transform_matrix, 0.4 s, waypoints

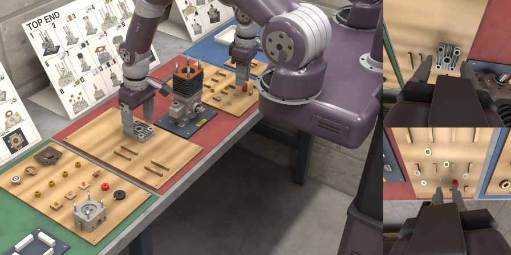R 378 -203 925, 0 0 -100, 17 -99 0, 25. L 500 148 913, 0 0 -100, -3 -100 0, 71. Base. Camera -291 1036 1771, 46 -66 -59, -82 -58 2
right matrix: 0.986 0.169 0.000 0.378 0.169 -0.986 0.001 -0.203 0.000 -0.001 -1.000 0.925; gripper: 0.025
left matrix: 1.000 -0.031 0.004 0.500 -0.031 -1.000 -0.004 0.148 0.004 0.004 -1.000 0.913; gripper: 0.071
base: 0.000 0.000 0.000

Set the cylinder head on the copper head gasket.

right matrix: 0.986 0.169 -0.001 0.379 0.169 -0.986 0.001 -0.203 -0.001 -0.001 -1.000 0.925
left matrix: 1.000 -0.031 0.002 0.500 -0.031 -1.000 -0.004 0.148 0.002 0.004 -1.000 0.885
